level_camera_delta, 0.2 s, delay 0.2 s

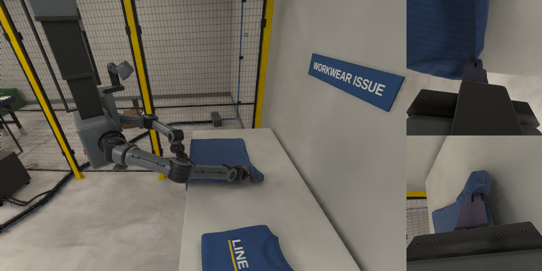R 276 843 950, 62 56 55, -1 71 -71, 3. L -117 841 962, 34 93 -13, -1 -14 -99, 3. Base. Camera 1713, -2 49 87, 100 5 0

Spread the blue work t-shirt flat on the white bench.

R500520492491497503497 L500522492494500500498 B500500500
